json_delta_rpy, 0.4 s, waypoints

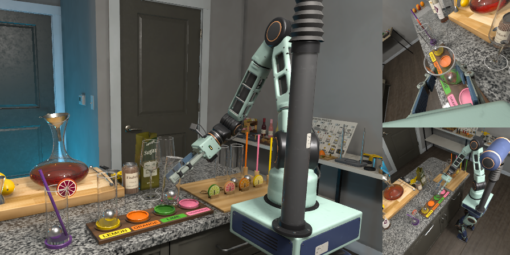R 381 175 1060, 13 79 -60, 94 -29 -17, 57. Base. Camera -521 728 1397, 81 -56 -16, -57 -82 2

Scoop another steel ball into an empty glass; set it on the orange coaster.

{"arm": {"position": {"x": 8.4, "y": 91.2, "z": -0.2}, "rotation": {"roll": -1.9, "pitch": -7.4, "yaw": 5.7}, "grip": 0.34}, "base": {"forward": -0.1, "left": 0.0, "turn_left": 0.0}}
